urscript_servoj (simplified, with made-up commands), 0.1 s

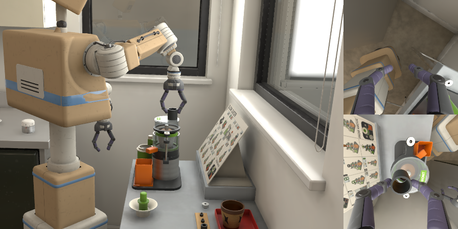R joints 107 -5 -127 52 -69 36 15, 494 -133 1091, 0 -1 -100, -69 72 -1, 40, tips 0 -27 146, 0 29 146. L joints 73 21 -120 74 -51 -6 -52, 386 240 832, 0 0 -100, 95 -30 0, 35, tips 0 26 146, 0 -26 146. Torso joints 647. Base. Camera -775 -1276 1525, 72 65 -26, 68 -73 4
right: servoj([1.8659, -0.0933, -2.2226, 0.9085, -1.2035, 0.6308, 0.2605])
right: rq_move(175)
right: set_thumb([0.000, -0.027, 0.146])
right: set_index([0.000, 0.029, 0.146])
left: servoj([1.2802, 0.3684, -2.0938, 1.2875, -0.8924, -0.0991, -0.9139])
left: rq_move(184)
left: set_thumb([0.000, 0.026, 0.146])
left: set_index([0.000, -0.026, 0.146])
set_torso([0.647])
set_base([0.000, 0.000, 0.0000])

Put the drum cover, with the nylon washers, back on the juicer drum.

right: servoj([1.8808, -0.0873, -2.1823, 0.9900, -1.2190, 0.5385, 0.3209])
right: rq_move(205)
right: set_thumb([0.000, -0.013, 0.142])
right: set_index([0.000, 0.006, 0.139])
set_base([0.000, 0.000, 0.0004])
